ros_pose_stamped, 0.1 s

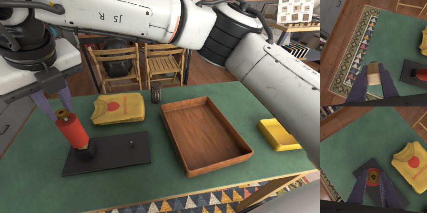R 472 105 221, 32 20 -93, 53 -85 0, 28. L 470 321 291, 38 7 -92, 22 -97 2, 25. Base. Head -22 43. Camera 147 -30 471, 68 -27 -69, -37 -93 0
right_pose: {position: {x: 0.4720, y: 0.1053, z: 0.2213}, orientation: {x: -0.944, y: -0.269, z: -0.184, w: 0.054}}
right_gripper: {position: 0.0277}
left_pose: {position: {x: 0.4697, y: 0.3206, z: 0.2909}, orientation: {x: -0.973, y: -0.112, z: -0.199, w: 0.015}}
left_gripper: {position: 0.0253}
base: {forward: 0.0000, left: 0.0000, turn_left: 0.000}
head: {pan: -0.378, tilt: 0.756}

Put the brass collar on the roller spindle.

right_pose: {position: {x: 0.4716, y: 0.1043, z: 0.2153}, orientation: {x: -0.944, y: -0.269, z: -0.183, w: 0.054}}
right_gripper: {position: 0.0000}
left_pose: {position: {x: 0.4696, y: 0.3205, z: 0.2912}, orientation: {x: -0.973, y: -0.112, z: -0.199, w: 0.015}}
left_gripper: {position: 0.0000}
base: {forward: -0.0001, left: 0.0000, turn_left: 0.000}
